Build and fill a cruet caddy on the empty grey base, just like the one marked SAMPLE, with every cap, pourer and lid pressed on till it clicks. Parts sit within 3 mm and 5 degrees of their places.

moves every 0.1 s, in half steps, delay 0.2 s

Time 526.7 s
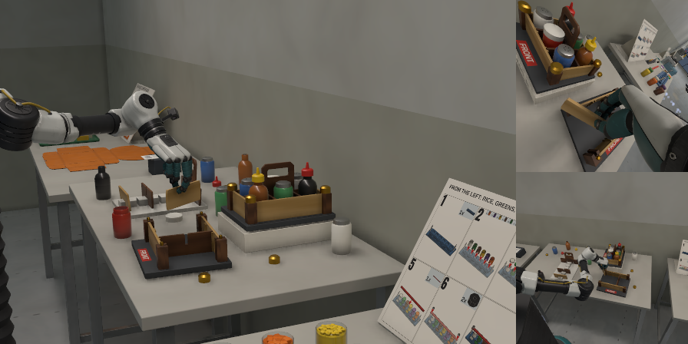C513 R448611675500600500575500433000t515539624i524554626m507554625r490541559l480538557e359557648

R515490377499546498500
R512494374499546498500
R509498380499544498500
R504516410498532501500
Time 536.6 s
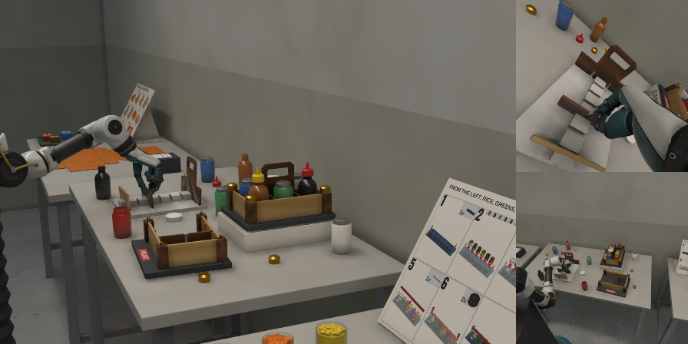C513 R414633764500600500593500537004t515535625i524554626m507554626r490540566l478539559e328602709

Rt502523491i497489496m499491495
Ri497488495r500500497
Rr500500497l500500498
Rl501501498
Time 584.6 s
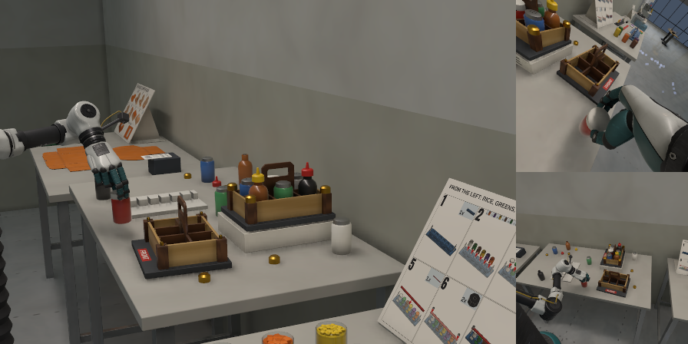C513 R406617700517598509547500411041t515518624i524574626m507574625r491541558l480537557e317576674

R585452463
R595456452
R593460441
R576466421
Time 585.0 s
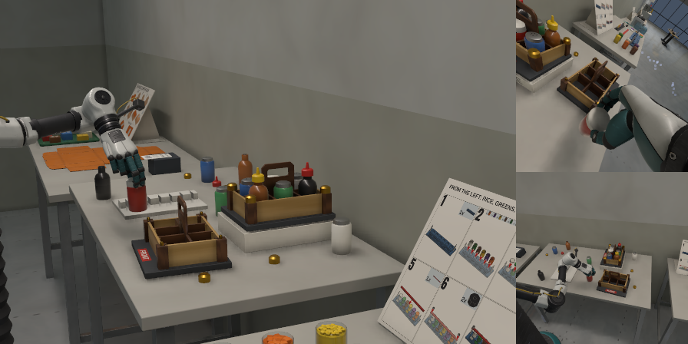C513 R422607692517598509547500411041t515518624i524575626m507574625r491541558l480537557e328571677

R555474404
R531484388
R514492384
R509500390
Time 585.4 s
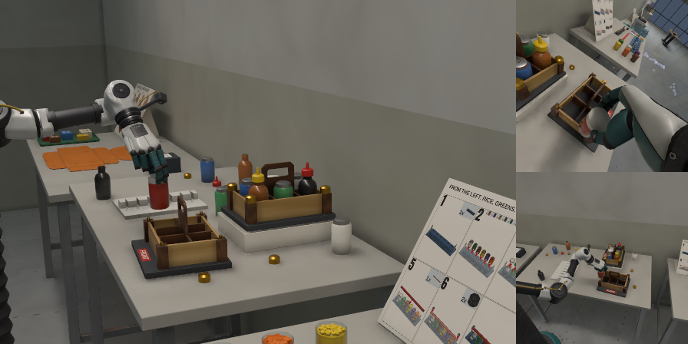C513 R435603672516598509547501412041t515518624i524575626m507574625r491541558l480537557e334564677

R513508412
R526518451
R533524493
R524518516
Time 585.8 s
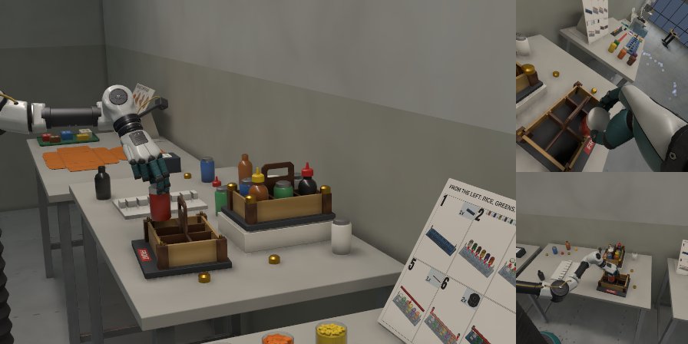C513 R439605653517598509546500411041t515518624i524575626m507574625r491541558l480537557e337561677

hold
hold
hold
hold
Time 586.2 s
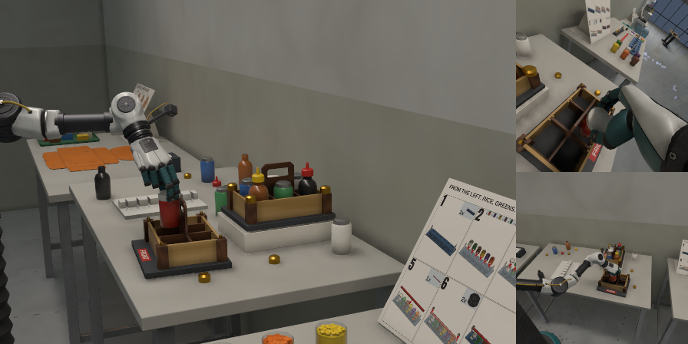C513 R443608655517598509547500412041t515518624i524575626m507574625r491541558l480537557e341564684

hold
R495494503
hold
R494494502
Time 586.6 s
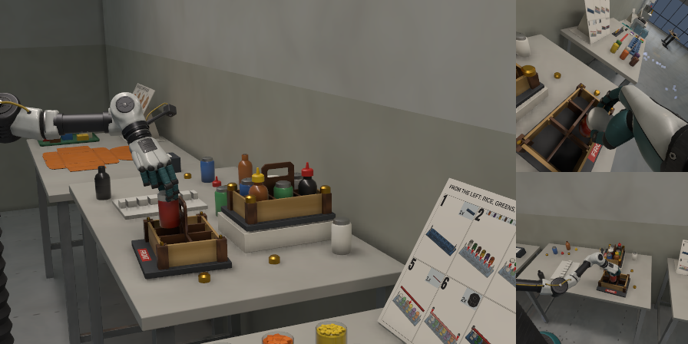C513 R442608655517598509547500412041t515518624i524575626m507574625r491541558l480537557e340564684

hold
hold
hold
hold
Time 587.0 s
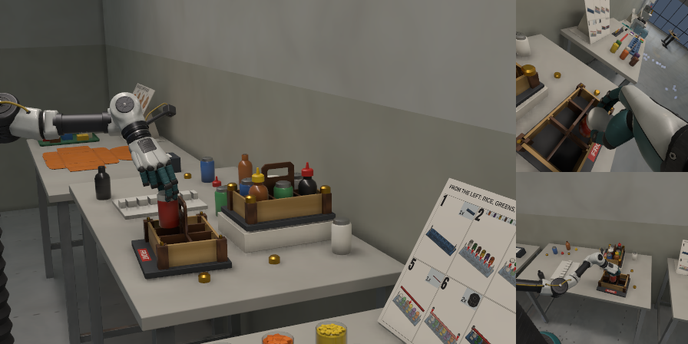C513 R442608655517598509547500412041t515518624i524575626m507574625r491541558l480537557e340564683

hold
R496500500498500501500
R493508500497500502500
R494524502497500502500
R496538500
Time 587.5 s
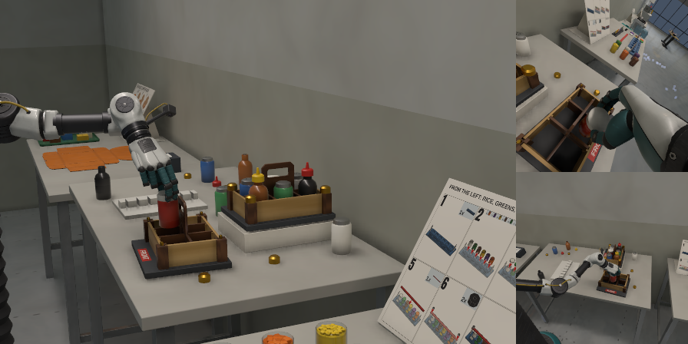C513 R442609655516598508547499412041t515518624i524575626m507574625r491541558l480537557e340565684

R497548502
R497548502
R495538503
R495522503
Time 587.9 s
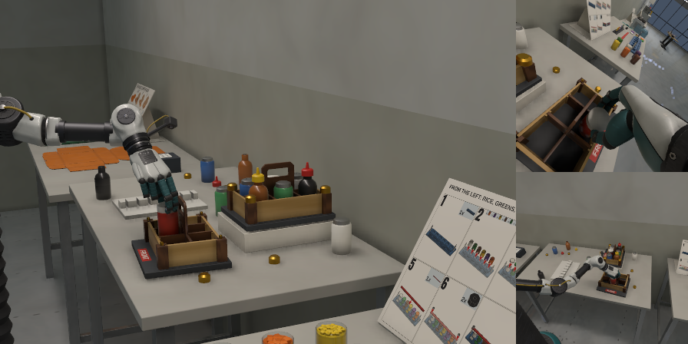C513 R442618654515599507547499412041t515518624i524575626m507574625r491541558l480537557e342568689

R496508500
hold
hold
R495494503
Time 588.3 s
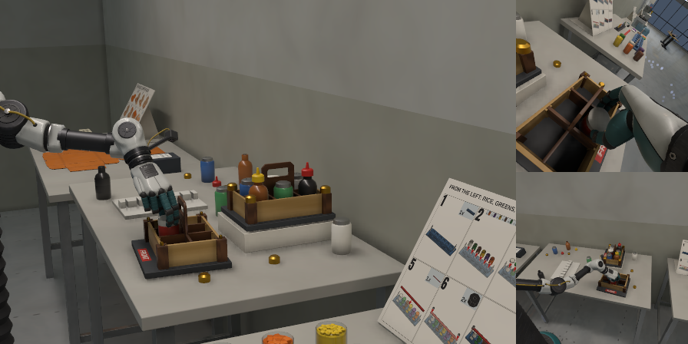C513 R442623654515599507547499412041t515518624i524575626m507574625r491541558l480537557e342569692

hold
hold
R496498500
R496502500
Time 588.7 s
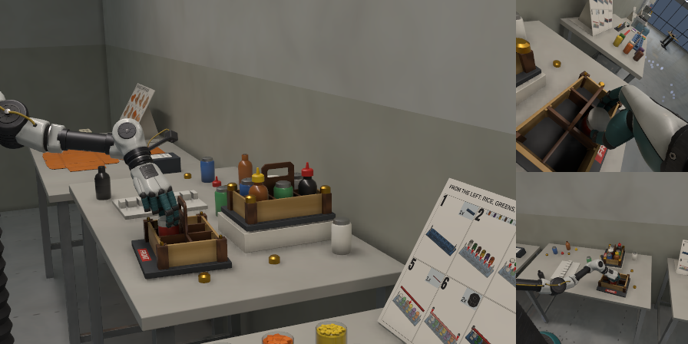C513 R442623655516599507547499412041t515518624i524575626m507574625r491541558l480537557e342569691

R497502502
hold
hold
Rt501515498i499492499m500494499l500499501
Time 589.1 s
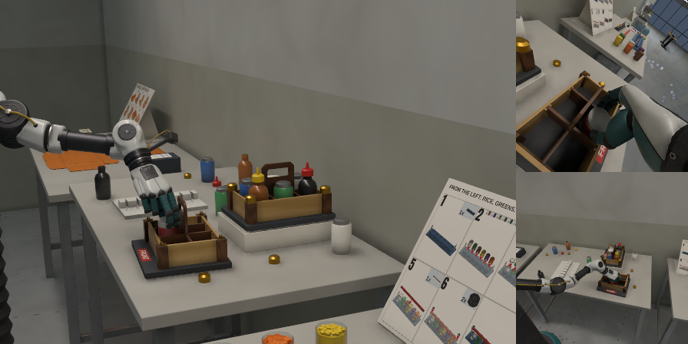C513 R442624655516599507547499412041t515518624i524574626m507574625r491541558l480537557e343569692

Rt500505500i500497500m500498500
Rt500499500i500501500m500501500l500501500
Rt500497500i500503500m500503500l500501499
Rt500496500i500505500m500505500
Rt500494500i500508500m500508500r500500502l500501501
Rt500496500i500505500m500505500r499501504l500501502
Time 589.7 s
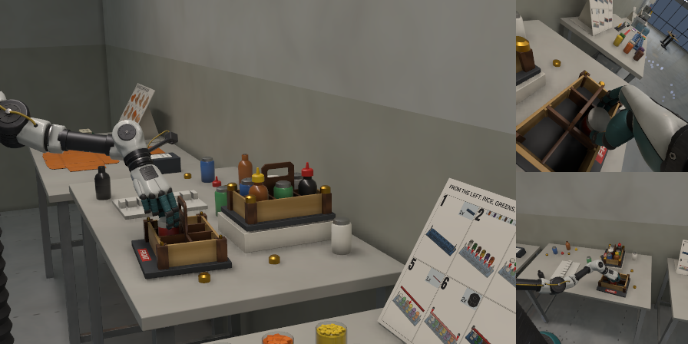C513 R442625654516599507547499412048t515515624i524578626m507577625r491541558l479537557e343569693

Rt500498500r500499506
Rr500499504l500501501
Rr500498503l500501501
Rr500500502
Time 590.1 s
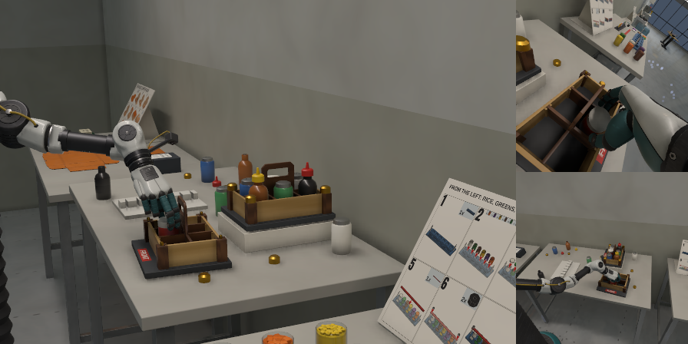C513 R442625655516599507547499412056t515511624i524583626m507582625r490540564l479539559e343569693

hold
Rr500501502
R495492503
R494472502
R496446500
R496410500
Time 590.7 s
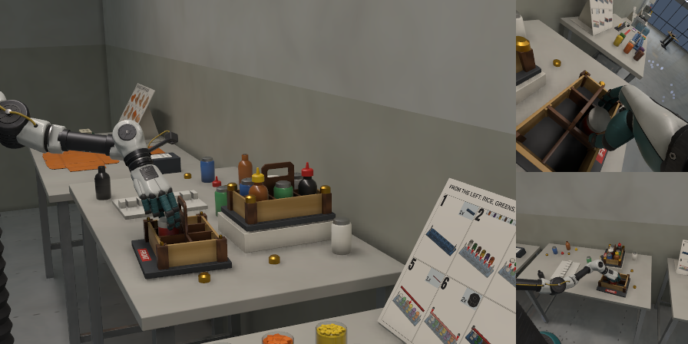C513 R442623655516599507547499412056t515511624i524583626m507582625r490540566l479539560e342569691

R495386508500498500500
R493378533500490500500
R492394566499482503500
R490436601498470504500
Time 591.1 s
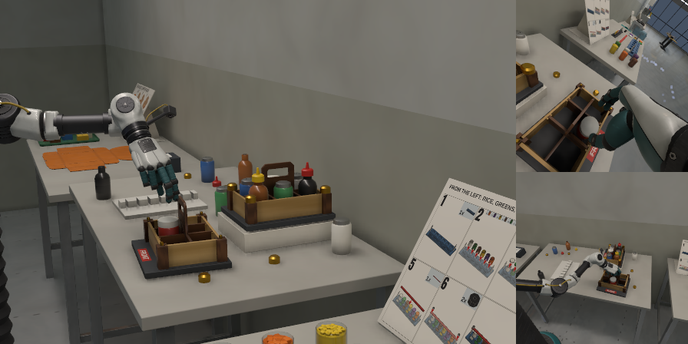C513 R442602657516598507549498413056t515511624i524583626m507582625r490540566l479539560e339562681

R490480627499464506500
R490508637499460506500
R491516638498460504500
R490520637498460504500
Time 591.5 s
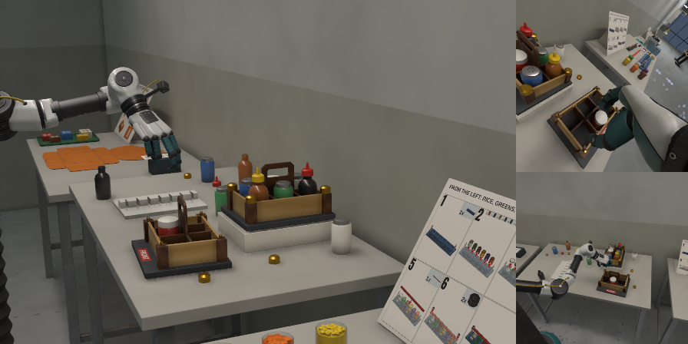C513 R440595681511599508569498427056t515511624i524583626m507582625r490540566l479539560e338565681

R490520637498460504500
R490520637498460504500
R491520638497460502500
R491518636497462502500
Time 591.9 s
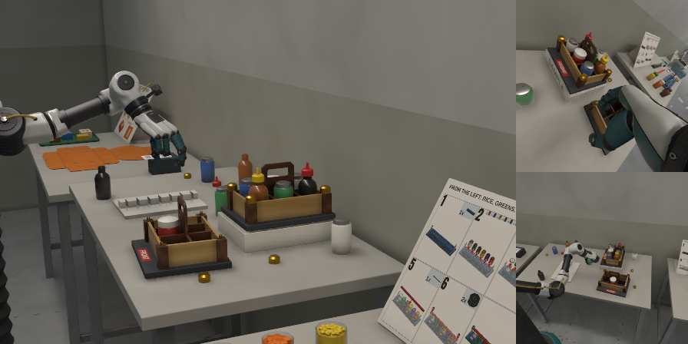C513 R438600711506599508587499451056t515511624i524583626m507582625r490540566l479539560e339577697

R490518637497460502500
R490518634496460500500
R489520632496462500500
R489520635496462500500
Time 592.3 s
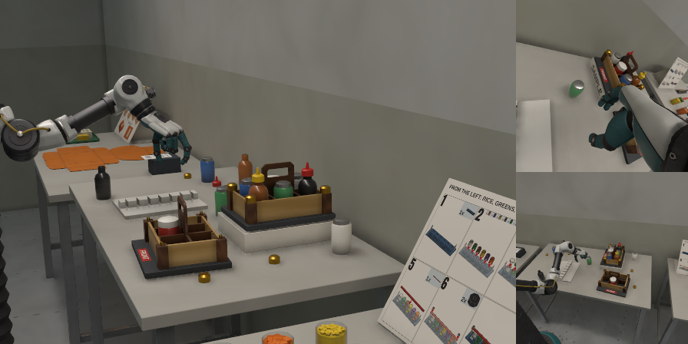C513 R436605740502600506598499478056t515511624i524583626m507582625r490540566l479539560e339585719

R489518635497462499500
R489518635497460499500
R487518633496460500500
R487524633497462499500
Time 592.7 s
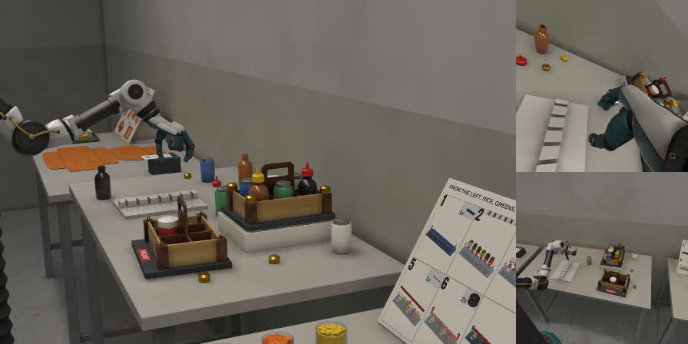C513 R434610769500600503600500507056t515511624i524583626m507582625r490540566l479539560e338586741

R490534630497464499500
R490560608496468498500
R491584584498476497500
R493592545499486498500
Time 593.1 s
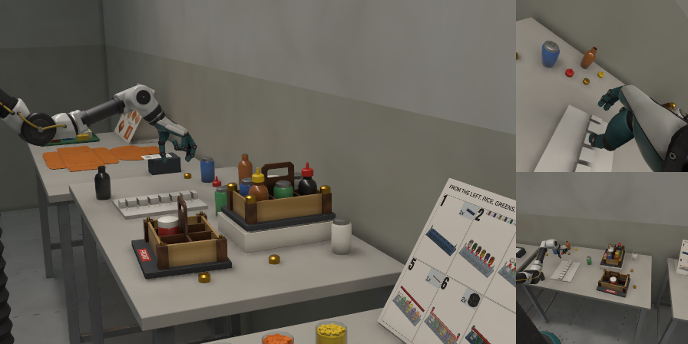C513 R433618795500600500594500533056t515511624i524583626m507582625r490540566l479539560e337581758

R496578512502496499500
R498546497
R497514495
hold
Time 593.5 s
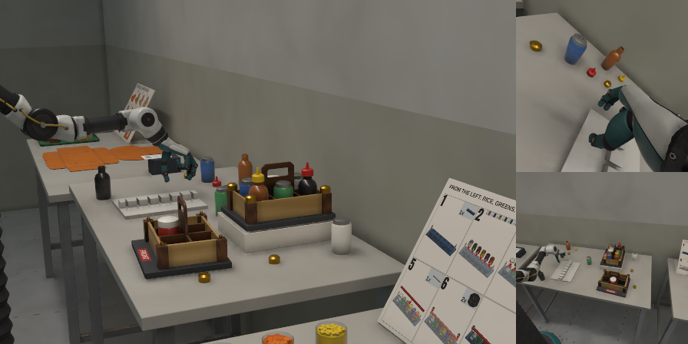C513 R432635801500600500592500539056t515511624i524583626m507582625r490540566l479539560e336580761

hold
hold
hold
R499498498
R501496497
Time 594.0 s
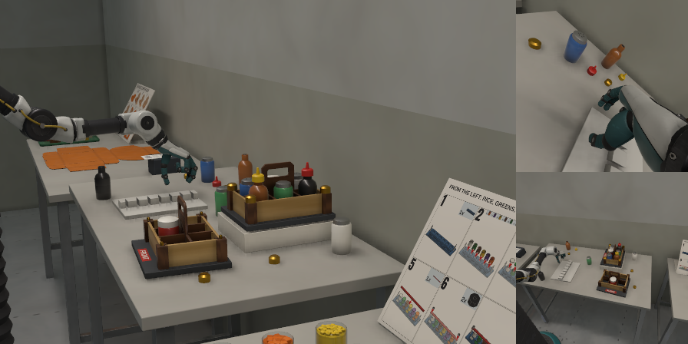C513 R432635801500600500592500539056t515511624i524583626m507582625r490540566l479539560e336580761

hold
hold
hold
B502500500
B508498500
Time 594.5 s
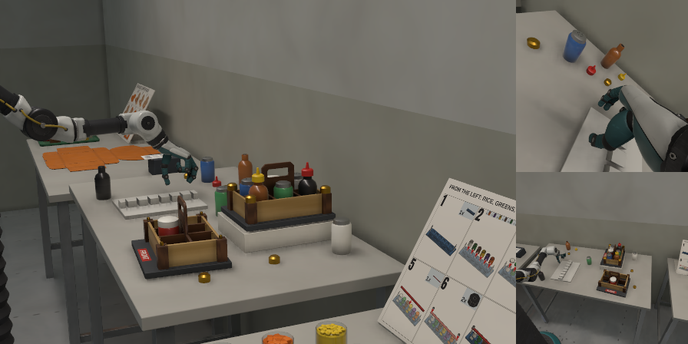C513 R433635801500600500592500539056t515511624i524583626m507582625r490540566l479539560e337580761

B517496500
B526495500
B533494500
R506504506 B537492500
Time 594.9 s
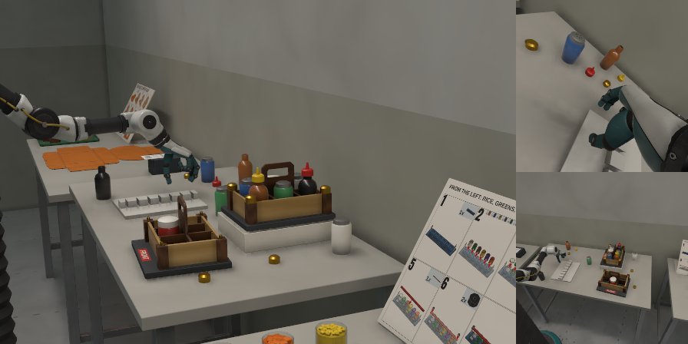C513 R436634802501600500592499539056t515511624i524583626m507582625r490540566l479539560e343580763

B540491500
B540491500
B540492500
B535493500
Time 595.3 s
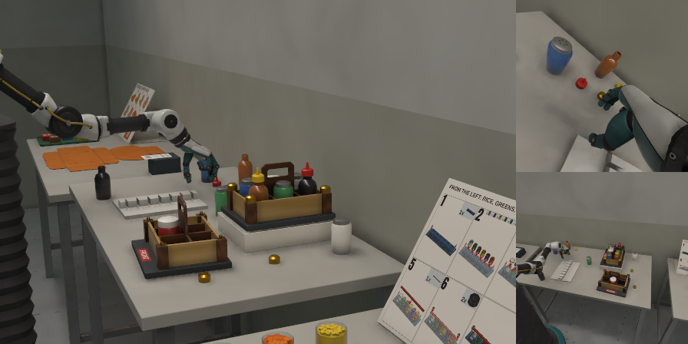C513 R453635809500600500592500539056t515511624i524583626m507582625r490540566l479539560e360580769

B530494500
B523495500
B515497500
hold
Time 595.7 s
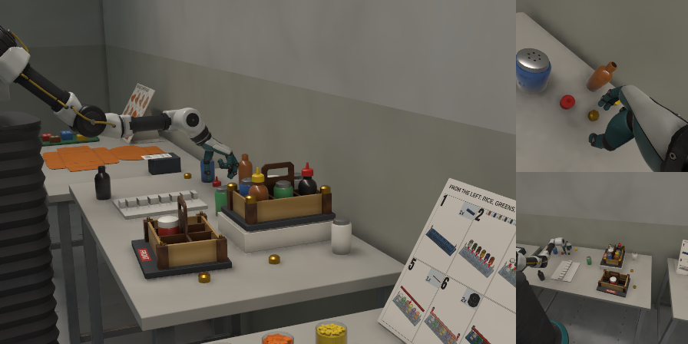C513 R468635814500600500592500539056t515511624i524583626m507582625r490540566l479539560e372581774

hold
hold
Rt500505500i500496499m500495500 B500500500
hold
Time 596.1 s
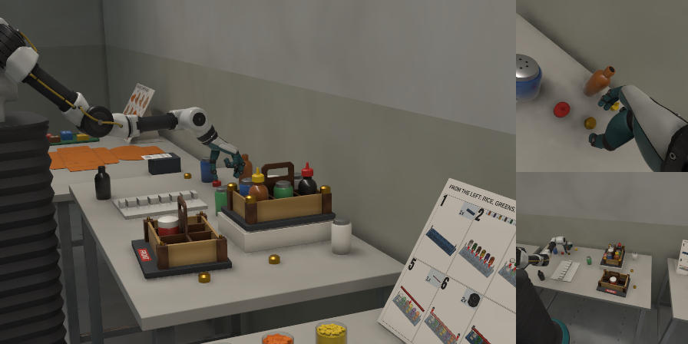C513 R469635815500600500592500539056t515511624i524583626m507582625r490540566l479539560e373581775

Rt500505500i500495500m500495500
Rt500504500i500495500m500495500
Rt500504500i500495500
Rt500504500
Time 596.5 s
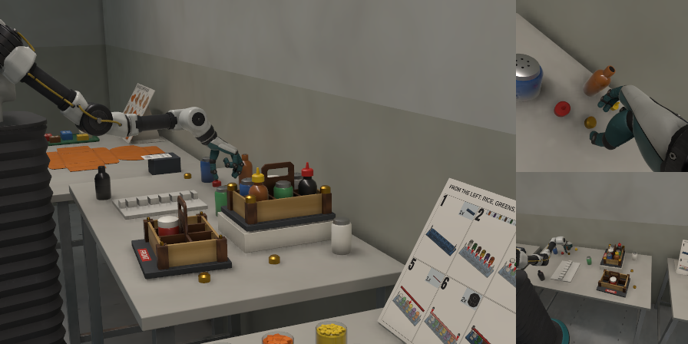C513 R470635815500600500592500539047t515516624i524578625m507577625r490540566l479539560e374580775

Rt500504500i500498500m500498500r500500499
Rt500501500m499500500r499500500
R496508500t500506499i500497500m500497500r500500499l500500499
R493526497t500499500i500500501m500501500r500500501l501500500
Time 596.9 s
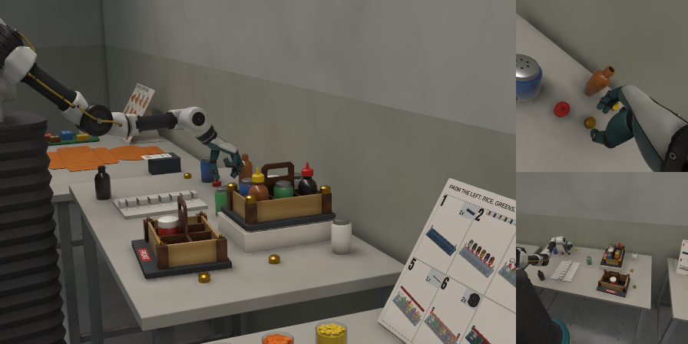C513 R470635815500600500592500539038t515520624i524573625m507573625r490540566l479539560e374580775

R493538497t500499500i500501500
R496536498i500501500
R497524499
R496508500
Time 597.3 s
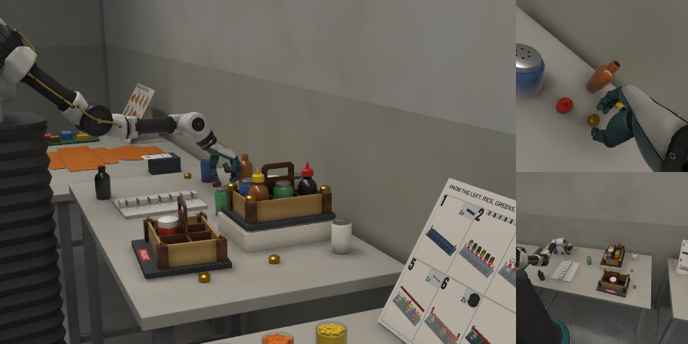C513 R469642815500600500592500539038t515521624i524573625m506573625r490540566l479539560e374580775

hold
hold
hold
Rt500505500i500495500m500496500
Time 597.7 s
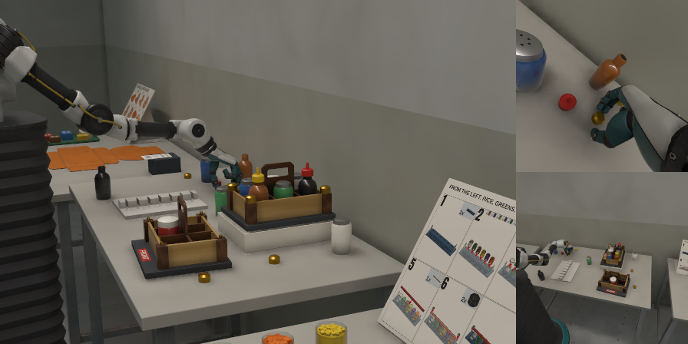C513 R469644815500600500592500539038t515520624i524573625m507574625r490540566l479539560e374580775

hold
Ri500495500m500496500
R498496501t500504500i500495500m500496500
Ri500495500m500496500
R497496499t500504500i500495500m500496500
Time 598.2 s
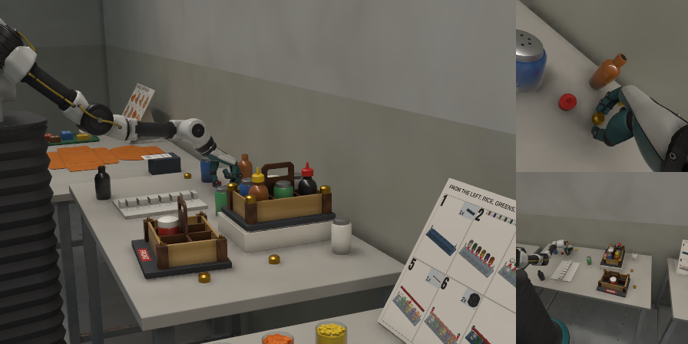C513 R469644815500600500592500539029t515525624i524568625m506570625r490540566l479539560e374579775

Rt500504500i500495500m500496500
Rt500499500i500499500m500495500
Rt500501500i500498500m500499500
Rt501508498i499496499m500498499r500500498l500500499
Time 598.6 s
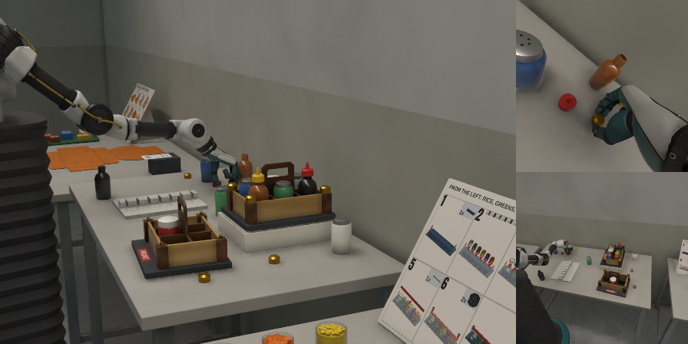C513 R469644815500600500592500539022t515527625i524563626m506565625r490540566l479539560e374579775

Rt501515496i499494498m500497498r500500497l500500497
Rt501513497
Rt501512497i499493498m499495498r500500497l501500497
R498492501t501512497r500500497l501500497
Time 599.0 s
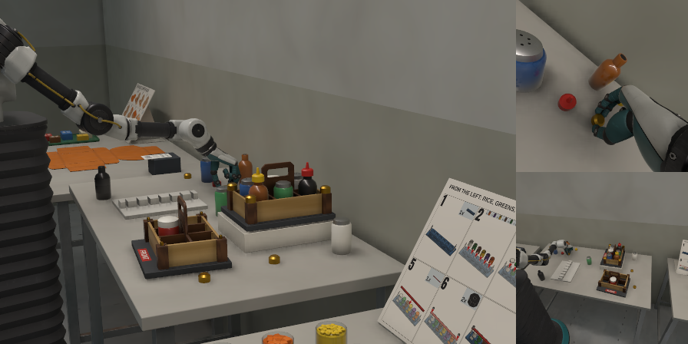C513 R469644815500600500592500539020t515529624i524563626m507565625r490540564l479539558e374580775

R498472501r500500497
R495452496500502500500t501513497r500500497l500500498
R487444465500514500500i499492498m500494498r500500497l500500498
R476450432500526500500t501514496l500500498
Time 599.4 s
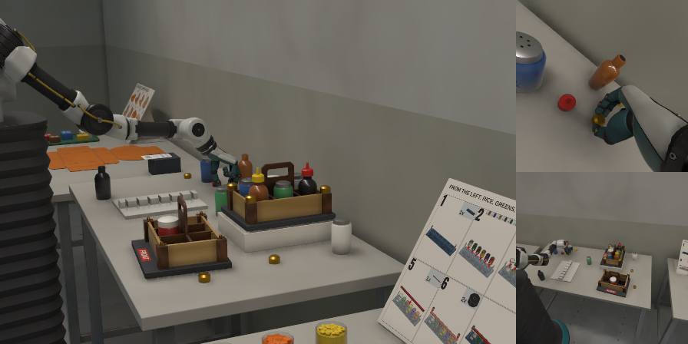C513 R469641815500600500592500539020t515529624i524563626m506564625r490540561l480539555e373581775

R470452408500536500500t502515496i498491497m500493498r500501498l500501498
R468450390500544500500t502516495
R464450380500550500500r499501498
R462452377498550501500m500493497r499501499l500501499
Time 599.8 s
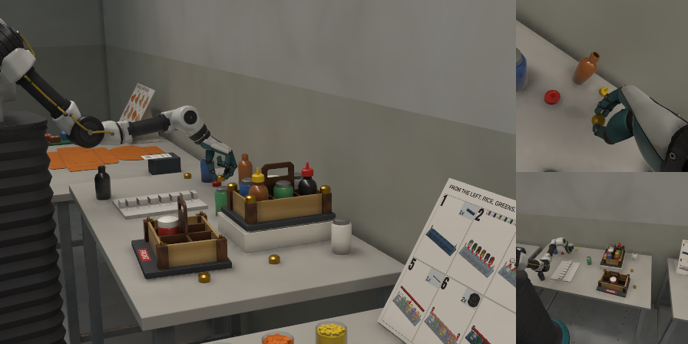C513 R464630799501600500598499518019t515529624i524562626m506564625r491540558l479540552e365592763

R463454374498550501500
R466456375499552503500
R472460373499552503500r500502499l500501500
R479466369498550501500
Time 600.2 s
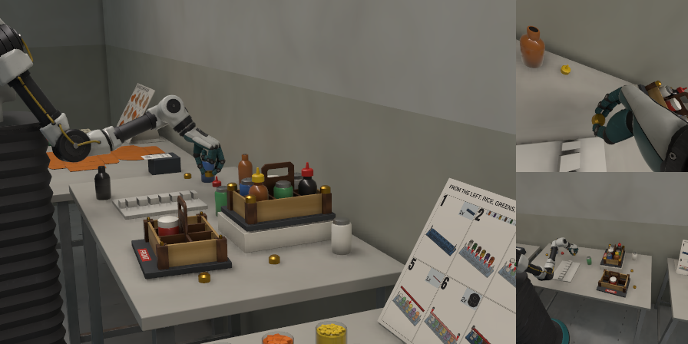C513 R457621773501600500598499482019t515530624i524562626m506564625r490541557l478541551e361597747

R488476365498550501500
R497484365500550500500
R506490364500548500500
R510494366498546501500
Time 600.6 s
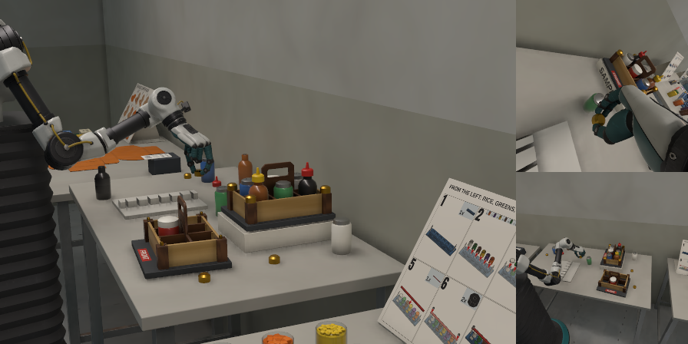C513 R453615745501600500585500447019t515530624i524562626m506564625r490543556l478542551e362593725

R511496365498548501500t501515495
R511496365500548500500
R511496368500546500500
R511498368498546501500
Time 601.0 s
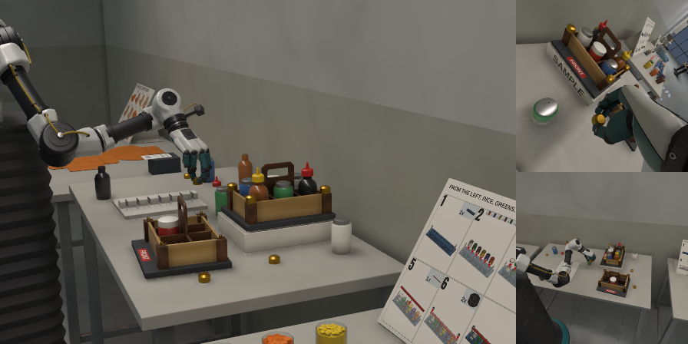C513 R456615716501600500562500421019t515529624i524562626m506564625r490543556l478542551e366582705

R508510389498538501500
R506526423500528500500
R502526458499516498500
R499512487
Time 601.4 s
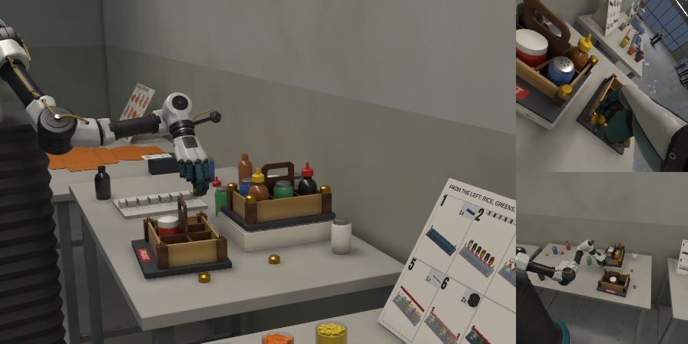C513 R458617690500600501535501406019t515529624i524562625m506564625r490543556l478542551e369574699

hold
hold
hold
hold
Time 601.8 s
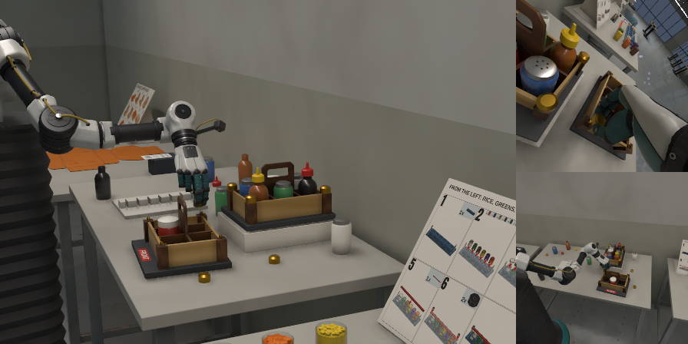C513 R458620686501600500531500405019t515529624i524562625m506564625r490543556l478542551e369575699

R499496503
R500496504
Rt500515496
hold
hold
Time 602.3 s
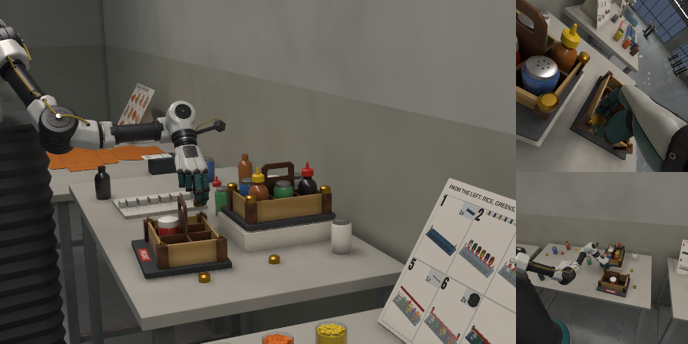C513 R459620687501600500531500405019t515529624i524562625m506564625r490543556l478542551e369575700

R501500502
R504506502498500501500
R502512503
R499514503
